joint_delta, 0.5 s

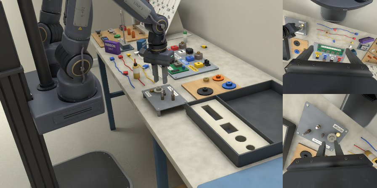R joints -6 13 -22 121 -21 43 -28, 352 -307 82, 1 1 -100, -47 88 0, 28. L joints -47 29 3 70 -14 96 50, 374 -47 348, 0 0 -100, 0 100 0, 110. Torso joints 448. Camera -180 -1271 616, 37 80 -47, 88 -46 -10

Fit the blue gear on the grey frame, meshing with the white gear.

R546625513264578601350512
